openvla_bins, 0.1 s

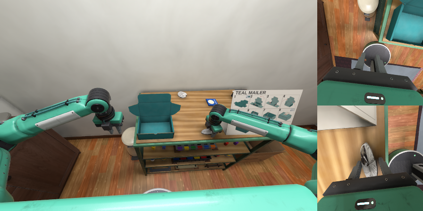R 353 178 720, 16 67 72, 13 71 -69, 53. L -215 128 530, 0 70 71, 100 -3 3, 30. Base. Camera 662, 0 -71 -71

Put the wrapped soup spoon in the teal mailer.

128 128 128 128 128 128 117 128 128 128 128 128 128 70 128 128 128
